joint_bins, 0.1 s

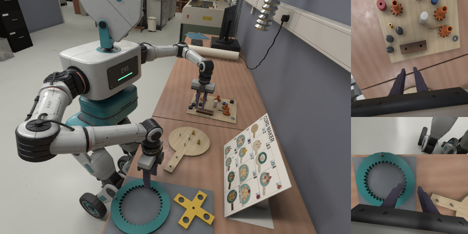R joints 98 49 -109 111 -90 76 -129, 424 -221 54, -1 0 -100, -16 99 0, 56. L joints 78 70 -79 111 -94 92 -42, 415 342 90, 0 0 -100, 99 12 0, 27. Torso joints 248. Base. Camera 690 -639 730, -32 74 -59, 89 45 8

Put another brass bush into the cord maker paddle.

128 128 128 128 128 128 128 112 126 141 130 129 130 126 129 54 128 128 128 128
